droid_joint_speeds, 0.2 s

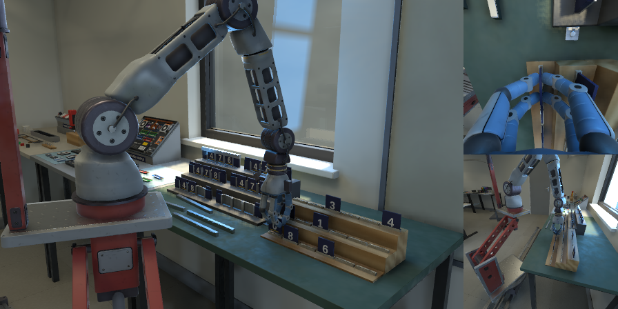R joints 80 45 118 0 17 -15, 300 -470 57, 0 0 -100, 43 -90 0, 0, tips 18 -7 146, 18 7 146, -18 8 146, -18 -7 146. Torso joints 522. Base. Camera -746 -1 516, 93 -29 -22, -30 -95 0

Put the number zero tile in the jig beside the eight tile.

[-0.13, -0.35, 0.06, 0.06, 0.31, 0.07, 1.00, 0.000, 0.000, 0.000, 0.000, 0.000, 0.000, 0.000, 0.000, 0.000, 0.000, 0.000, 0.000, 0.000, 0.000, 0.000, 0.00]
